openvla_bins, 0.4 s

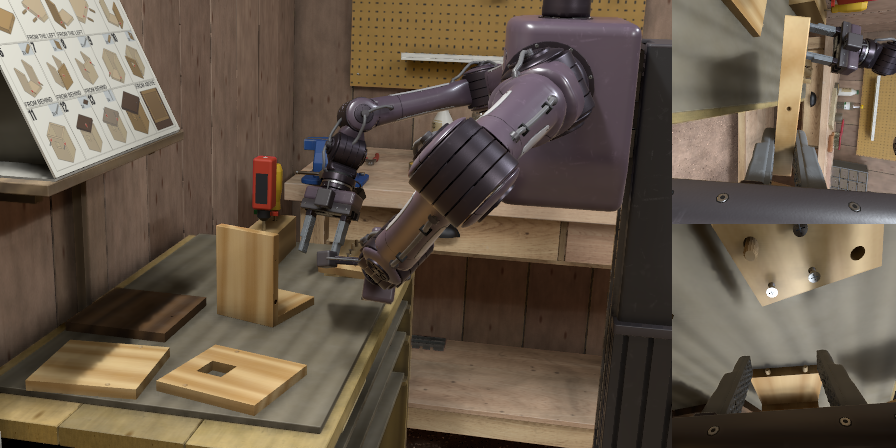R -33 50 1800, -26 94 -20, 87 15 -46, 60. L 69 76 1494, -2 12 99, 16 -98 12, 16. Base. Camera 595, 2 -97 -26

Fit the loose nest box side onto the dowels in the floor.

128 128 128 128 128 128 139 94 84 164 61 165 136 0 128 128 128
